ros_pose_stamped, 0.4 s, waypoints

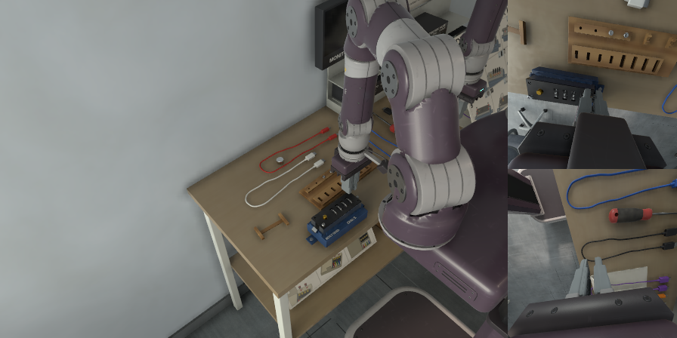R 298 -318 124, -1 1 -100, 100 0 -1, 12. L 324 68 88, 1 0 -100, 0 -100 0, 8. Base. Camera -156 618 940, 60 -34 -73, -59 -80 -11
right_pose: {position: {x: 0.2980, y: -0.3180, z: 0.1235}, orientation: {x: -0.706, y: -0.708, z: 0.001, w: 0.005}}
right_gripper: {position: 0.0123}
left_pose: {position: {x: 0.3236, y: 0.0675, z: 0.0876}, orientation: {x: -1.000, y: -0.001, z: -0.003, w: 0.000}}
left_gripper: {position: 0.0084}
base: {forward: 0.0000, left: 0.0000, turn_left: 0.000}

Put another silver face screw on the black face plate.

right_pose: {position: {x: 0.2981, y: -0.3181, z: 0.1234}, orientation: {x: -0.706, y: -0.708, z: 0.001, w: 0.004}}
left_pose: {position: {x: 0.3242, y: 0.0684, z: 0.0826}, orientation: {x: -1.000, y: 0.000, z: -0.003, w: 0.001}}
left_gripper: {position: 0.0071}
